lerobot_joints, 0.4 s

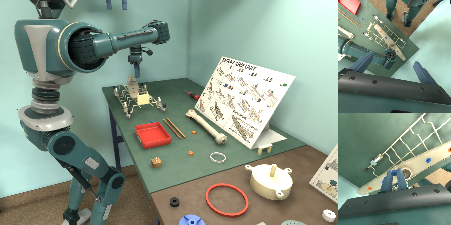R joints 99 19 -102 94 -82 81 127, 449 -35 135, 0 -1 -100, -81 -59 0, 14. L joints 141 3 -92 66 -42 110 -109, 351 -27 493, 0 2 -100, -1 100 2, 110. Torso joints 391. Base. Camera -358 -994 466, 68 60 -42, 66 -75 0
{"right_j1.pos": 99.0, "right_j2.pos": 19.2, "right_j3.pos": -101.7, "right_j4.pos": 94.3, "right_j5.pos": -82.2, "right_j6.pos": 81.1, "right_j7.pos": 127.4, "right_grip.pos": 13, "left_j1.pos": 141.2, "left_j2.pos": 3.3, "left_j3.pos": -92.5, "left_j4.pos": 66.1, "left_j5.pos": -41.9, "left_j6.pos": 110.4, "left_j7.pos": -109.0, "left_grip.pos": 100, "t1.pos": 390.9, "forward.pos": 0.0, "left.pos": 0.0, "turn_left.pos": 0.0}

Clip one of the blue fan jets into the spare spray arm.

{"right_j1.pos": 96.2, "right_j2.pos": 6.4, "right_j3.pos": -101.1, "right_j4.pos": 80.9, "right_j5.pos": -82.5, "right_j6.pos": 80.7, "right_j7.pos": 127.1, "right_grip.pos": 0, "left_j1.pos": 141.2, "left_j2.pos": 3.2, "left_j3.pos": -92.5, "left_j4.pos": 66.0, "left_j5.pos": -41.9, "left_j6.pos": 110.4, "left_j7.pos": -109.0, "left_grip.pos": 100, "t1.pos": 390.9, "forward.pos": 0.1, "left.pos": 0.0, "turn_left.pos": 0.0}
